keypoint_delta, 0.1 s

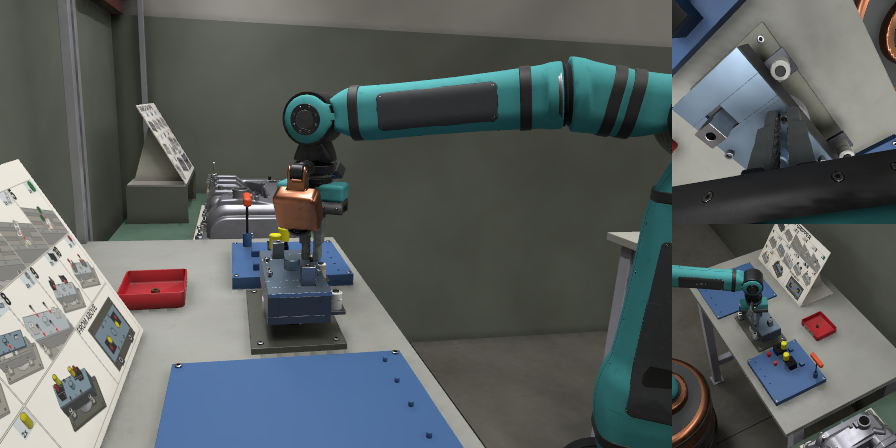R -33 257 868, 0 100 0, 97 0 -23, 9. Camera 1241, 1 23 97, 100 -3 0

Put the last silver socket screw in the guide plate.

R501501499514500509486500493
